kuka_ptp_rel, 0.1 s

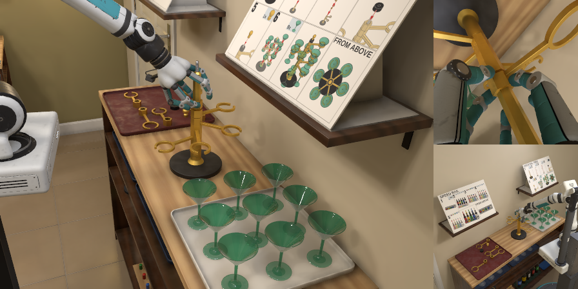R joints -19 -2 129 -40 19 60, 573 124 1096, 64 0 -77, 76 -12 63, 69, tips 0 -39 146, 20 -8 148, 26 36 146, -26 36 147, -21 -7 149. Torso joints 683. Base. Camera 351 -1014 1587, 21 85 -49, 97 -23 4

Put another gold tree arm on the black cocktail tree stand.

GRIP(70.1)
